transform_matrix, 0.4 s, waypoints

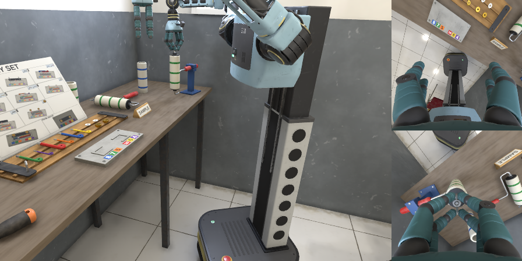R 284 -539 1084, -3 9 -100, 90 44 2, 2, tips 18 -9 132, 19 9 132, -19 10 131, -19 -8 131. L 454 -23 1193, 0 0 -100, 0 -100 0, 112, tips 19 66 131, 19 -66 131, -19 -66 131, -19 66 131. Base. Camera 478 933 1260, -20 -89 -40, -98 20 3
right matrix: -0.435 0.900 -0.026 0.284 0.896 0.435 0.091 -0.539 0.093 0.016 -0.996 1.084; gripper: 0.002; thumb: 0.018 -0.009 0.132; index: 0.019 0.009 0.132; middle: -0.019 0.010 0.131; ring: -0.019 -0.008 0.131
left matrix: 1.000 -0.001 -0.002 0.454 -0.001 -1.000 0.003 -0.023 -0.002 -0.003 -1.000 1.193; gripper: 0.112; thumb: 0.019 0.066 0.131; index: 0.019 -0.066 0.131; middle: -0.019 -0.066 0.131; ring: -0.019 0.066 0.131
base: 0.000 0.000 0.000

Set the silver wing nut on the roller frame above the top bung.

right matrix: -0.436 0.900 0.002 0.301 0.900 0.436 0.003 -0.535 0.002 0.003 -1.000 1.108; gripper: 0.018; thumb: 0.019 -0.018 0.132; index: 0.019 0.017 0.131; middle: -0.019 0.016 0.131; ring: -0.019 -0.017 0.131
left matrix: 1.000 -0.001 -0.002 0.454 -0.001 -1.000 0.002 -0.021 -0.002 -0.002 -1.000 1.194
